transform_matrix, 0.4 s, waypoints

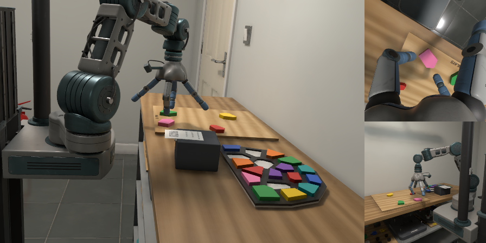R 355 164 79, 0 0 -100, 30 95 0, 68, tips 0 -43 158, 124 0 139, 0 43 158, -124 0 138. Base. Camera 187 -1038 359, 17 95 -26, 98 -15 9
matrix: -0.953 0.304 -0.001 0.355 0.304 0.953 -0.001 0.164 0.001 -0.002 -1.000 0.079; gripper: 0.068; thumb: 0.000 -0.043 0.158; index: 0.124 0.000 0.139; middle: 0.000 0.043 0.158; ring: -0.124 0.000 0.138
base: 0.000 0.000 0.000

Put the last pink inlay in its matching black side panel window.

matrix: -0.988 0.155 0.002 0.347 0.155 0.988 -0.001 0.173 -0.002 -0.001 -1.000 0.034; thumb: 0.000 -0.043 0.157; index: 0.123 0.000 0.139; middle: 0.000 0.044 0.157
